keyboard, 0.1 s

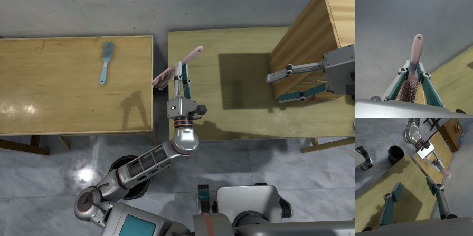R 294 554 246, -70 72 2, -63 -62 47, 75. L 15 649 362, -3 -9 100, 64 77 9, 21. Camera 1649, 0 96 27, 100 0 0

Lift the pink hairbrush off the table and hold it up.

R> a4 r7 w4 k1 e3 j4 x10 L> d12 r15 s5 i5 e2 j3 x20
